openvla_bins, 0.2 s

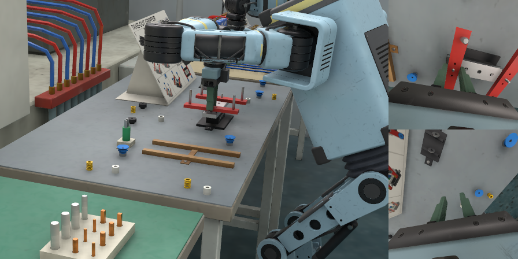R 143 -247 2144, -5 95 31, 92 -7 38, 31. L 52 -75 1785, -6 95 32, 26 -30 92, 28. Base. Camera 581, 6 -94 -32

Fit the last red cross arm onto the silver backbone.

116 133 151 93 156 128 73 128 132 130 128 128 128 90 128 128 128
